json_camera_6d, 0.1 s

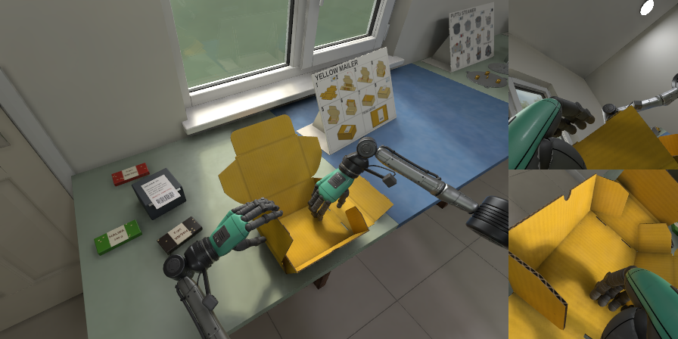R 229 124 806, 6 68 73, -86 41 -31, 63, tips 15 8 125, 20 87 126, 4 86 125, -12 86 122, -27 85 110. L 34 139 641, 80 -4 59, -34 79 51, 85, tips 15 1 125, 21 -98 126, 4 -99 126, -12 -99 122, -27 -98 106. Base. Camera 679, -2 -71 -70
{"right": {"position": [0.229, 0.124, 0.806], "rotation": [0.506, 0.611, -0.608, -0.860, 0.408, -0.305], "gripper": 0.063, "thumb": [0.015, 0.008, 0.125], "index": [0.020, 0.087, 0.126], "middle": [0.004, 0.086, 0.125], "ring": [-0.012, 0.086, 0.122], "little": [-0.027, 0.085, 0.110]}, "left": {"position": [0.034, 0.139, 0.641], "rotation": [0.488, 0.614, -0.620, -0.338, 0.788, 0.514], "gripper": 0.085, "thumb": [0.015, 0.001, 0.125], "index": [0.021, -0.098, 0.126], "middle": [0.004, -0.099, 0.126], "ring": [-0.012, -0.099, 0.122], "little": [-0.027, -0.098, 0.106]}, "base": [0.000, 0.000, 0.000]}

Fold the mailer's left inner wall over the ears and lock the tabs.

{"right": {"position": [0.231, 0.133, 0.816], "rotation": [0.504, 0.604, -0.617, -0.858, 0.430, -0.280], "gripper": 0.067, "thumb": [0.015, 0.008, 0.125], "index": [0.021, 0.094, 0.125], "middle": [0.004, 0.086, 0.126], "ring": [-0.012, 0.086, 0.122], "little": [-0.028, 0.089, 0.109]}, "left": {"position": [0.042, 0.136, 0.647], "rotation": [0.488, 0.605, -0.629, -0.261, 0.789, 0.556], "gripper": 0.084, "thumb": [0.015, 0.000, 0.125], "index": [0.021, -0.098, 0.126], "middle": [0.004, -0.099, 0.126], "ring": [-0.012, -0.099, 0.122], "little": [-0.028, -0.099, 0.105]}, "base": [0.000, 0.000, 0.000]}
